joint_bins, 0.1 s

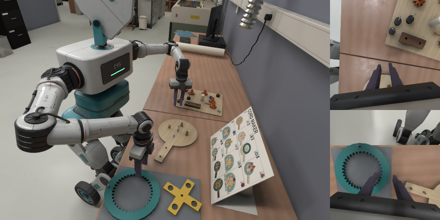R joints 97 50 -108 111 -90 77 -129, 424 -221 54, -1 0 -100, -16 99 0, 56. L joints 78 67 -79 123 -94 92 3, 372 281 86, 0 -1 -100, 80 60 0, 27. Torso joints 247. Base. Camera 690 -639 730, -32 74 -59, 89 45 8

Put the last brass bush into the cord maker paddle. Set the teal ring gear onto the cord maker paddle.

128 128 128 128 128 128 128 112 126 142 130 127 130 126 113 54 128 128 128 128
